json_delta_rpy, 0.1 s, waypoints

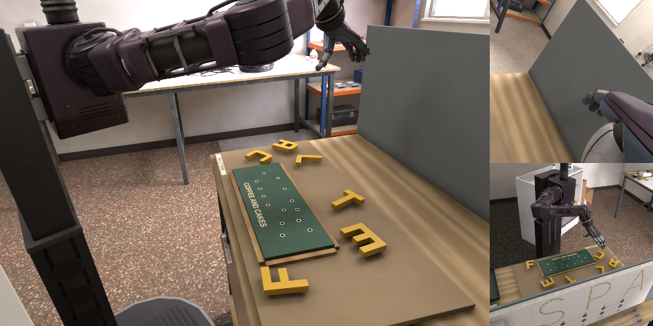R 565 -317 1186, 0 0 -100, 100 0 0, 81, tips 12 -31 89, 18 110 90, 3 111 91, -11 111 87, -26 105 70. Base. Camera -92 -811 1341, 52 72 -45, 79 -61 -7

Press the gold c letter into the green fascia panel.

{"arm": {"position": {"x": 0.1, "y": 0.1, "z": 0.0}, "rotation": {"roll": 0.0, "pitch": -0.1, "yaw": 0.0}, "thumb": {"thumb_x": 0.1, "thumb_y": 0.6, "thumb_z": -0.1}, "index": {"index_x": 0.0, "index_y": -0.2, "index_z": 0.1}, "middle": {"middle_x": 0.1, "middle_y": 0.0, "middle_z": -0.1}, "ring": {"ring_x": 0.1, "ring_y": -0.5, "ring_z": 0.7}, "little": {"little_x": 0.0, "little_y": 0.0, "little_z": -0.3}}, "base": {"forward": 19.5, "left": -6.1, "turn_left": 8.7}}
